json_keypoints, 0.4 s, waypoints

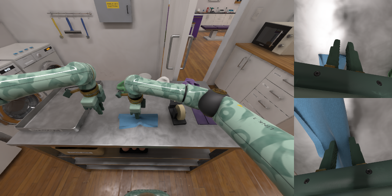R 483 52 26, 0 0 -100, 100 -2 0, 25. L 468 233 82, -1 0 -100, 100 1 -1, 14. Base. Head 0 45. Camera 163 0 477, 71 0 -71, 0 -100 0
{"right": {"points": [483.0, 52.1, 145.9, 460.7, 52.7, 25.9, 505.4, 51.8, 25.9]}, "left": {"points": [469.2, 232.5, 202.4, 485.3, 232.9, 82.3, 451.5, 232.7, 82.5]}, "base": [0.0, 0.0, 0.000], "head": [0.000, 0.786]}

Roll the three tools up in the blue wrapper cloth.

{"right": {"points": [488.6, 50.5, 168.2, 469.3, 51.9, 48.2, 507.9, 50.8, 48.2]}, "head": [-0.001, 0.786]}
